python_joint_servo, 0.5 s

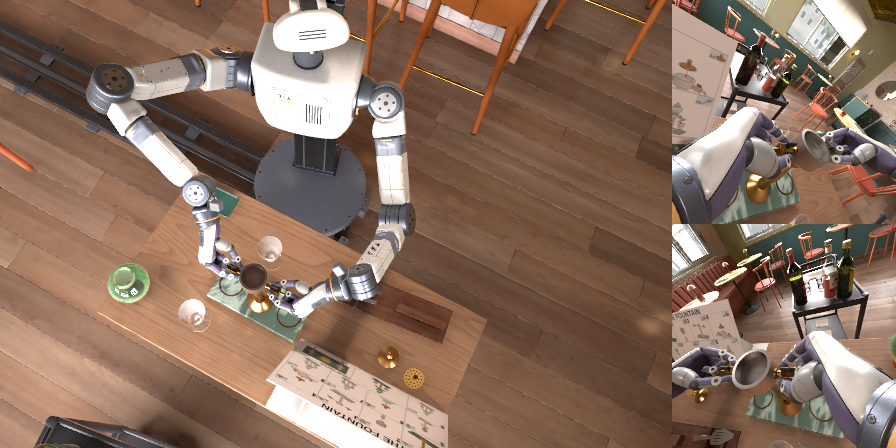R joints -55 140 53 113 50 -30 146, 608 -53 971, 22 77 -60, 93 -34 -10, 2, tips 5 36 122, 15 61 126, 7 45 63, -10 43 56, -22 41 51. L joints 48 19 -16 85 81 -70 40, 635 53 971, -24 -92 -32, -97 24 4, 4, tips 11 -34 123, 16 -61 125, 7 -45 62, -10 -43 56, -22 -42 51. Torso joints 545. Base. Camera 987 220 2407, -36 -4 -93, -21 98 5
right.servo_j([-0.960, 2.446, 0.930, 1.971, 0.873, -0.530, 2.543])
right.gripper.move(0.002)
right.move_thumb(0.005, 0.036, 0.122)
right.move_index(0.015, 0.061, 0.126)
right.move_middle(0.007, 0.045, 0.063)
right.move_ring(-0.010, 0.043, 0.056)
right.move_little(-0.022, 0.041, 0.051)
left.servo_j([0.841, 0.328, -0.280, 1.487, 1.421, -1.228, 0.704])
left.gripper.move(0.004)
left.move_thumb(0.011, -0.034, 0.123)
left.move_index(0.016, -0.061, 0.125)
left.move_middle(0.007, -0.045, 0.062)
left.move_ring(-0.010, -0.043, 0.056)
left.move_little(-0.022, -0.042, 0.051)
torso.move(0.545)
base.move(0.000, 0.000, 0.000)

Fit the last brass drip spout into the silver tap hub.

right.servo_j([-0.999, 2.377, 0.938, 1.987, 0.718, -0.468, 2.507])
right.gripper.move(0.014)
right.move_thumb(0.014, 0.027, 0.124)
right.move_index(0.015, 0.068, 0.126)
right.move_middle(0.007, 0.045, 0.068)
right.move_ring(-0.010, 0.042, 0.061)
right.move_little(-0.022, 0.040, 0.055)
left.servo_j([0.842, 0.324, -0.266, 1.450, 1.455, -1.228, 0.626])
left.gripper.move(0.020)
left.move_thumb(0.014, -0.022, 0.123)
left.move_index(0.015, -0.071, 0.125)
left.move_middle(0.007, -0.044, 0.069)
left.move_ring(-0.010, -0.042, 0.060)
left.move_little(-0.022, -0.041, 0.055)
